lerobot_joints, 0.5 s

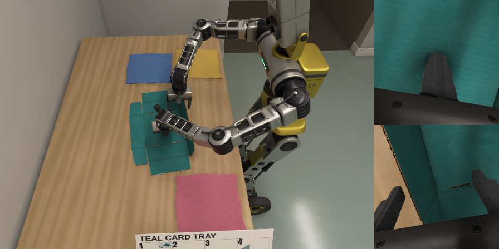R joints 82 23 -100 89 81 -76 -28, 460 -67 72, 4 0 -100, 99 11 4, 90. L joints 69 18 -88 61 89 -61 -44, 540 42 17, 5 -34 -94, -99 -11 -1, 0. Torso joints 435. Base. Camera 484 864 1128, -4 -61 -79, -100 7 0
{"right_j1.pos": 81.9, "right_j2.pos": 22.8, "right_j3.pos": -99.6, "right_j4.pos": 89.0, "right_j5.pos": 80.6, "right_j6.pos": -76.2, "right_j7.pos": -28.5, "right_grip.pos": 82, "left_j1.pos": 69.0, "left_j2.pos": 17.8, "left_j3.pos": -88.3, "left_j4.pos": 60.8, "left_j5.pos": 88.5, "left_j6.pos": -61.1, "left_j7.pos": -44.0, "left_grip.pos": 0, "t1.pos": 435.4, "forward.pos": 0.0, "left.pos": 0.0, "turn_left.pos": 0.0}

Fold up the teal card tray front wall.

{"right_j1.pos": 81.7, "right_j2.pos": 22.5, "right_j3.pos": -99.5, "right_j4.pos": 88.0, "right_j5.pos": 81.0, "right_j6.pos": -76.2, "right_j7.pos": -29.3, "right_grip.pos": 82, "left_j1.pos": 68.1, "left_j2.pos": 17.0, "left_j3.pos": -88.5, "left_j4.pos": 59.1, "left_j5.pos": 88.5, "left_j6.pos": -60.3, "left_j7.pos": -45.0, "left_grip.pos": 0, "t1.pos": 434.8, "forward.pos": 0.0, "left.pos": 0.0, "turn_left.pos": 0.0}
